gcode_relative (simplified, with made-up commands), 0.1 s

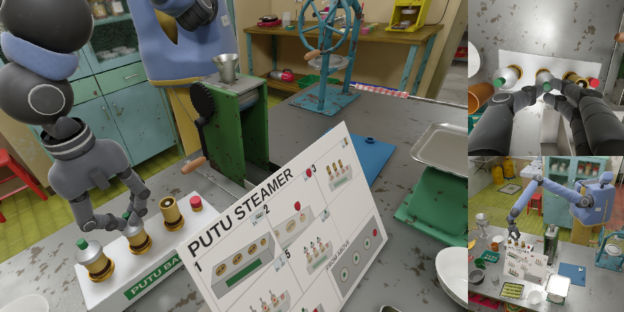R 162 -1043 179, -1 10 -99, 56 82 8, 3, tips 0 -15 176, 15 15 179, -15 5 176. Base. Camera 470 -1295 529, -23 77 -59, 97 20 -11

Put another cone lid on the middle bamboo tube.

G91 G1 X0.0 Y0.0 Z0.0 A0.0 B0.0 C0.0 S8.4
M100 (thumb) 0.0 -1.6 0.1
M100 (index) 0.0 1.7 0.2
M100 (middle) 0.0 2.1 0.0
